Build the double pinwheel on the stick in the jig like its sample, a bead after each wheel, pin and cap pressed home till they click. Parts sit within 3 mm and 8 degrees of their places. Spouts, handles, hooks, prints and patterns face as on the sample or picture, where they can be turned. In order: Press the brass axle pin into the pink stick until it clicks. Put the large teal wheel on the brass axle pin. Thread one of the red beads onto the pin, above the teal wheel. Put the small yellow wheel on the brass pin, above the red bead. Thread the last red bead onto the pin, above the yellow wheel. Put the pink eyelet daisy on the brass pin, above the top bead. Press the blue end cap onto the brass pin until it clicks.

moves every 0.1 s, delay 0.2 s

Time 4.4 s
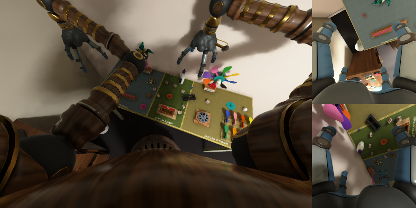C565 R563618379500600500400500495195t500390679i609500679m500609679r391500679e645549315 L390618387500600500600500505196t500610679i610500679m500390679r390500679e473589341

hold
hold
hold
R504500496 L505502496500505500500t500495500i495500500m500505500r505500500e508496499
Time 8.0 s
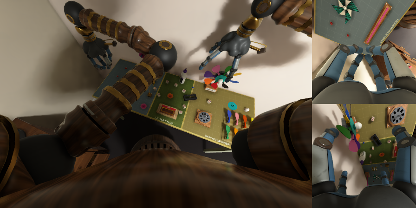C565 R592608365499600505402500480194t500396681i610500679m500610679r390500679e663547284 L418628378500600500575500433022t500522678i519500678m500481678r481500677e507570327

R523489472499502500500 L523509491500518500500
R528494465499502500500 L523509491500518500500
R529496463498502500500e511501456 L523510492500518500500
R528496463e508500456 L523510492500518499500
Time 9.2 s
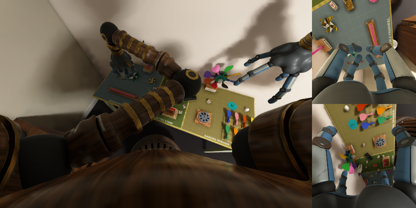C564 R625600326499600501401499487195t500390679i610500679m500610679r390500679e669548234 L448642370500600500503500400024t500522679i522500679m500478678r478500678e527579305

L523509493500518499500
R499499500 L523508492500518499500
L523507491500517500500e511505478
L524507491500517500500
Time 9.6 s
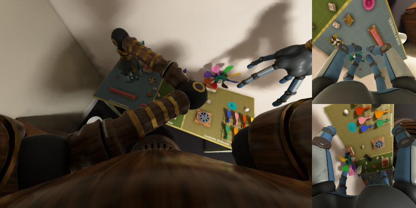C564 R627600323499600500401499487195t500390679i610500679m500610679r390500679e669548230 L460646366500600500472500404024t500522679i522500679m500478678r478500678e533585293

L524507492500518499500
L523508492500518499500
L523508493500518500500
L524508492500518500500
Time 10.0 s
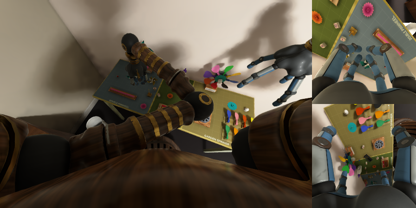C564 R627600323499600500401499487195t500390679i610500679m500610679r390500679e669548230 L470649363500600500450500414024t500522679i522500679m500478678r478500678e536587286

L522507492500517499500e506505481
L518506493500515499500e505502485
L514506495500513500500
L511508495500510500500
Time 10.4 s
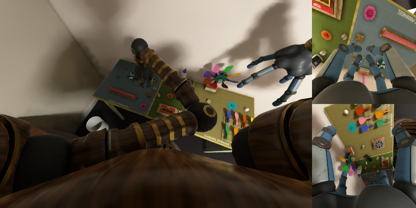C564 R627600323499600500401499487195t500390679i610500679m500610679r390500679e669548230 L481653360500600500426500432024t500522679i522500679m500478678r478500678e540590275

L507508495500507499500
L504504497500504499500
hold
hold
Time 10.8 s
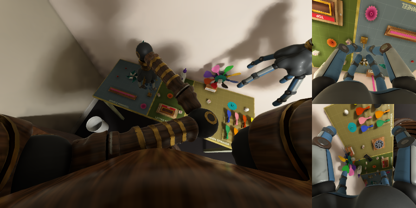C564 R627600323499600500401499487195t500390679i610500679m500610679r390500679e669548230 L485656359500600500419500441024t500522679i522500679m500478678r478500678e540593271

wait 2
R499499498
R498498497 L498498498
hold
L499499499
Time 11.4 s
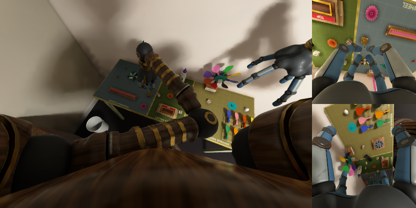C564 R627600323499600500401499487195t500390679i610500679m500610679r390500679e669548230 L485656359500600499419500441024t500522679i522500679m500478678r478500678e540593271

hold
hold
L499506499
L498514500
L498524500
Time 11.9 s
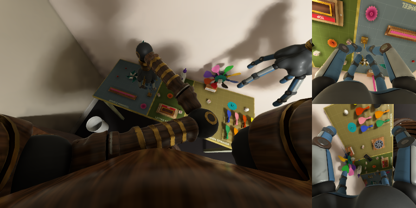C564 R626600323499600500401499487195t500390679i610500679m500610679r390500679e668548230 L485657358500600499419500441024t500522679i522500679m500478678r478500678e540593271

L498531499501499501500e497514494
L499531499e497513494
L499527499e496513496
L499520499
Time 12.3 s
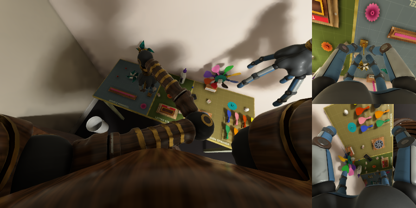C564 R626600323499600500401499487195t500390679i610500679m500610679r390500679e669548230 L485670359500600500419500441024t500522679i522500679m500478678r478500678e538599270

L500512499
L499505499
hold
hold
